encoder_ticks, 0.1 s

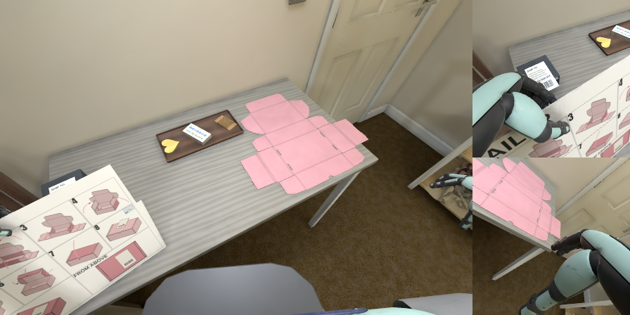R joints -34 47 41 124 91 -84 18, 247 -507 1032, 0 0 -100, 100 0 0, 81, tips 13 -10 103, 18 89 104, 3 90 105. L joints -8 32 47 118 119 -139 83, 268 451 1045, -8 -63 -77, -84 -37 39, 22, tips 13 -21 104, 18 -56 105, 3 -55 105. Torso joints 371. Base. Head -5 52. Camera 76 -6 1493, 59 -5 -80, -8 -100 0
1662,2578,2517,3459,3086,1090,2249,81,13,-10,103,18,89,104,3,90,105,1952,2418,2580,3386,3404,469,2991,22,13,-21,104,18,-56,105,3,-55,105,371,0,0,2048,1997,2643

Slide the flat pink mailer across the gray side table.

1662,2578,2517,3459,3086,1090,2249,81,13,-10,103,18,89,104,3,90,105,1952,2418,2580,3387,3404,469,2991,26,13,-20,104,18,-58,105,3,-59,105,371,0,0,2048,1997,2643
